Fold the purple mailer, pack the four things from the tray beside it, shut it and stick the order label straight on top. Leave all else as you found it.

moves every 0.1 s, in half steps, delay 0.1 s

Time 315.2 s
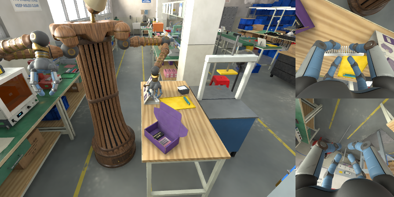C534 R365600412508587451598483487037t500472679i528499679m500528678r472500679e260565466 L515699559500600500407500536046t500534678i534503678m497468678r469496679e546582650

L411498444500492500500e520550413
L412500442500492500500e516554404
L417500436499492502500e509556399
L426498426497492501500e504552392
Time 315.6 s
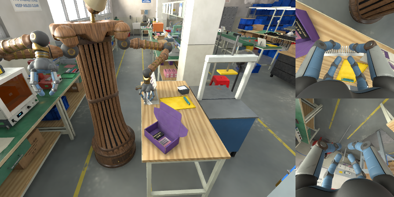C534 R365600412508587451598483487037t500472679i528499679m500528678r472500679e260564466 L494699544500600500404500529046t500534678i534503678m497468678r469496679e551596626

L444498415498492499500
L464498406500492500500
L480500400499492502500
L490500398497492501500e486518401
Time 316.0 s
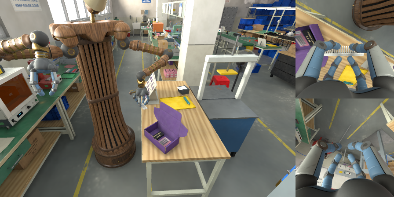C534 R365600412508587451598483487037t500472679i528499679m500528678r472500679e260565466 L485699524500600500403499523046t500534678i534503678m497468678r469496679e549605603

L497498397498492499500e486510406
L505498399498492499500e483510413
L524498405497492501500e483504431
L547498412497492501500e488498450
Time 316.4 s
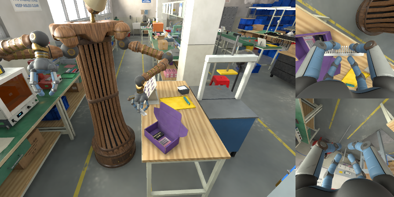C534 R365600412508587451598483487037t500472679i528499679m500528678r472500679e260565467 L486699501500600501401499516046t500534678i534503678m497468678r469496679e546607584

L571498427498492499500e493496468
L586500443498492499500e497494483
L591502450496492498500e499492488
L592510452496492498500
